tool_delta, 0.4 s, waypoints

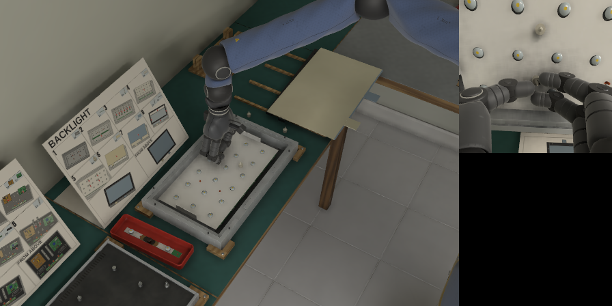R -27 1273 1173, 0 100 1, -54 1 -84, 0, tips 0 -13 159, 15 14 162, -15 4 157. Base. Camera 1304, 0 74 68, 100 0 0

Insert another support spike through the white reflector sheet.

R500499503500500500501t500507496i500487492m500498499 B500500500
